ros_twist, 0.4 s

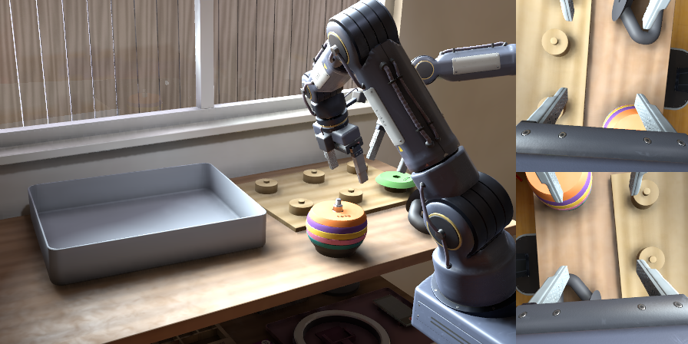R 484 10 150, -1 38 -93, 100 3 0, 96. L 481 127 147, 1 -37 -93, -100 -3 1, 96. Base. Camera -602 972 629, 82 -46 -34, -49 -87 2

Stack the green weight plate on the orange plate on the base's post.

right_twist: {linear: {x: 0.119, y: -0.193, z: -0.033}, angular: {x: -0.01, y: 0.00, z: 0.07}}
right_gripper: {position: 0.096}
left_twist: {linear: {x: 0.111, y: -0.201, z: -0.031}, angular: {x: -0.01, y: 0.01, z: 0.05}}
left_gripper: {position: 0.096}
cmd_vel: {linear: {x: 0.000, y: 0.000}, angular: {z: 0.000}}
